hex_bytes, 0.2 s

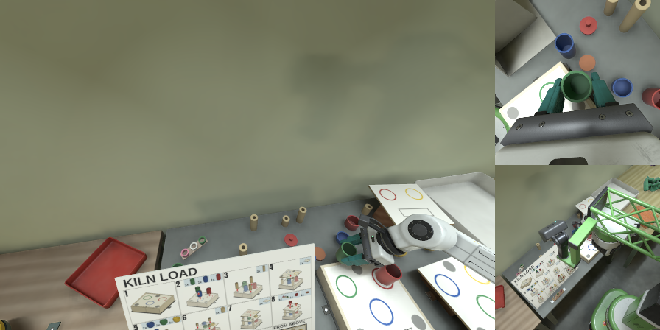R 316 597 252, -47 87 16, 31 0 95, 50. Base. Camera 1482, 0 67 75, 100 0 0

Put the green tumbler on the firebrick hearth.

7C76047CC84981275F8FB800800800
